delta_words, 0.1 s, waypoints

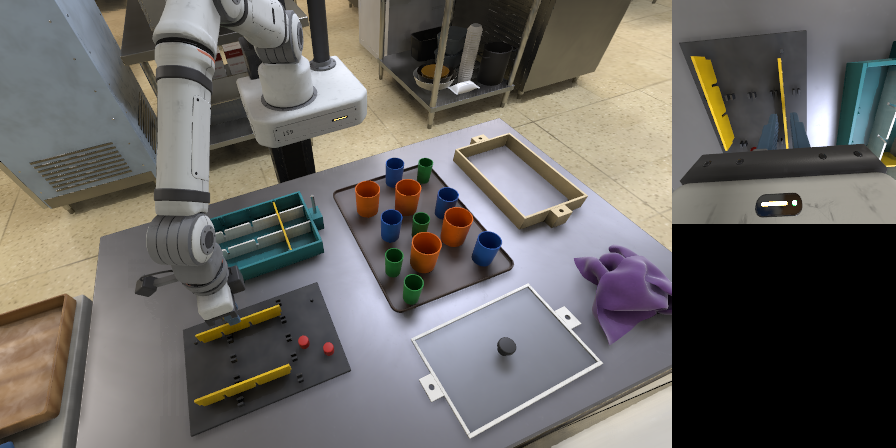R -234 573 282, 0 100 0, -35 0 94, 17. Base. Camera 649, -5 76 65, 100 7 0

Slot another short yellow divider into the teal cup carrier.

R left 2 down 40 near 1 tipaway 0 B500500500
